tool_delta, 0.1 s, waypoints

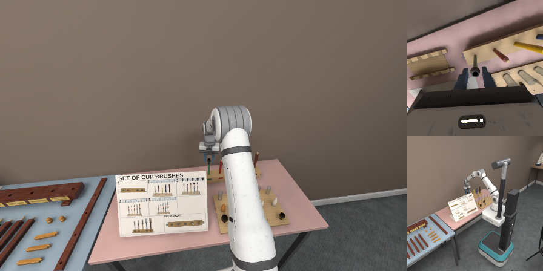R 32 642 684, -1 100 -1, 100 0 -9, 32. Base. Camera 819, 0 56 83, 100 0 0

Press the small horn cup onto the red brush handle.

R500500499500499502500 B499500500
